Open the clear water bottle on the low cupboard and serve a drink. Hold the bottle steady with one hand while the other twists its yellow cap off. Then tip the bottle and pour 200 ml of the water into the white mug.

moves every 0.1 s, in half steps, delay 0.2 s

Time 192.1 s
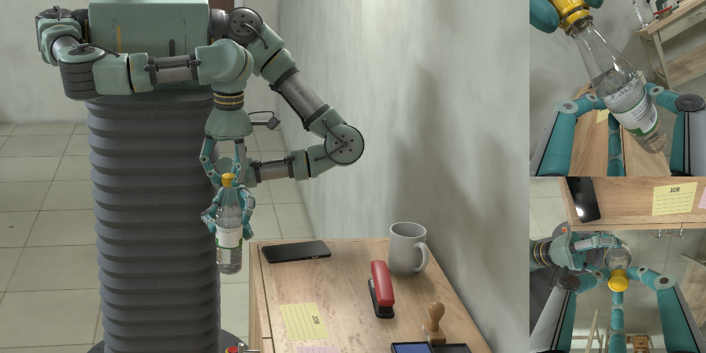C522 R483645604500600501455500411028t500480648i520512648m481511648e413592607 L488674605511509401401500489043t500548647i513486641m486485642e548650669

Rt500532478i459477465m539477465
Rt500535475i457476460m542476460
Rt500534476i458477461 Li496524492m506521492
Ri459477462
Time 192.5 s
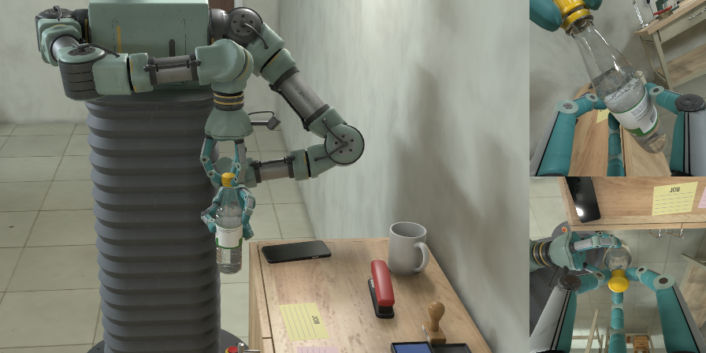C522 R483645604500600501455500411024t500482645i518510646m482510646e413592607 L488674605511509401401500489043t500549647i513486641m487485641e548650669

Rt500533477m542476461 Li484516488m515515489
hold
hold
R496496502500492500500
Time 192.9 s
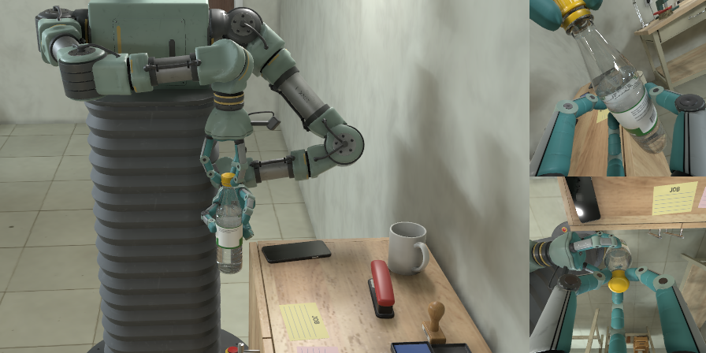C522 R483645604500600500455500411023t500482645i518510646m482510646e413592607 L488674605511509401401500489043t500548646i513484641m488484641e548650669

R496496502500478500500 Lt500465490i486517489m513517490
R496496502500464500500e502500501
R496496502498456499500 Lt500466490i487517490m511516491
R496496502498462499500
